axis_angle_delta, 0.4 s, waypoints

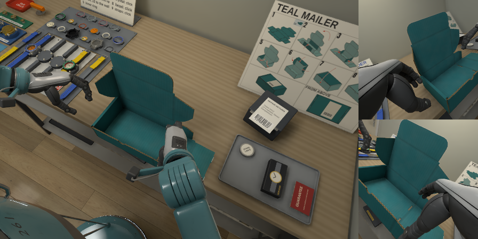R 411 -128 101, 5 30 -95, 96 25 13, 96, tips 15 -12 123, 21 106 124, 4 106 125. L 408 151 122, 5 -43 -90, -97 21 -15, 41, tips 15 -19 125, 21 -74 126, 4 -75 126. Base. Camera 208 -257 652, 47 21 -86, 47 -88 4

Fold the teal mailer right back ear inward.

right position: 0.8 -4.1 0.4; rotation: 0.55 -0.01 -0.84 18.2; thumb: 0.0 0.0 0.0; index: 0.0 0.0 0.0; middle: 0.0 0.0 0.1
left position: -0.7 -1.8 -0.7; rotation: 0.38 -0.12 -0.92 14.5; gripper: 5.7; thumb: 0.0 0.8 0.0; index: 0.0 -0.8 0.0; middle: 0.0 -0.8 0.0
